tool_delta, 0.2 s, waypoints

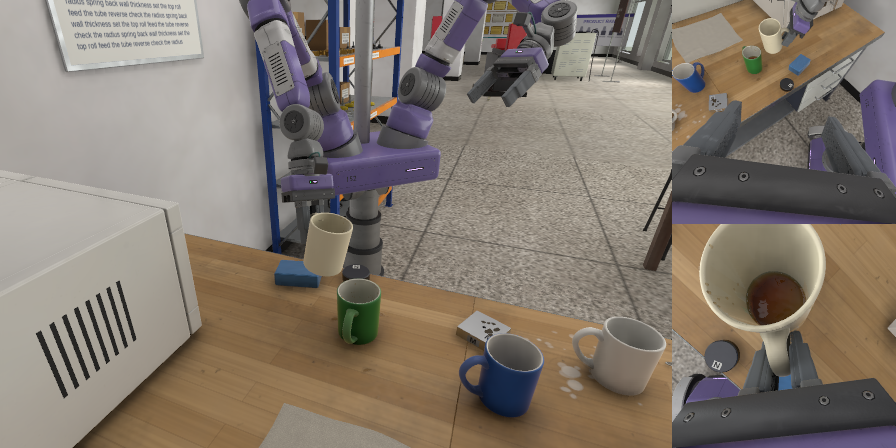R -49 376 706, 8 91 -41, -84 -15 -51, 18. L 335 138 904, -69 63 -36, -40 8 91, 94. Camera 522, 0 44 90, 100 0 0

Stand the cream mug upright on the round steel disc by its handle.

R483492502525513481482 L500500500
